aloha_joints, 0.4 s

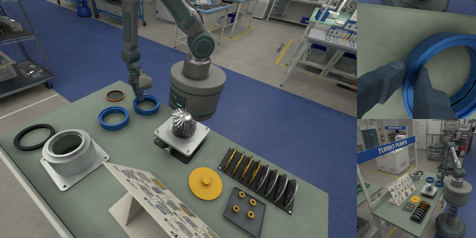R joints 34 39 136 43 20 -76, 332 -133 32, 0 28 -96, 1 96 28, 17. Torso joints 241. Base. Camera 740 572 647, -53 -49 -69, -74 66 10
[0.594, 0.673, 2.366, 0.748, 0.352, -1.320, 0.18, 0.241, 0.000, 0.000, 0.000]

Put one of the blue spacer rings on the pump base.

[0.598, 0.642, 2.373, 0.706, 0.375, -1.280, 0.00, 0.241, 0.000, 0.000, 0.000]
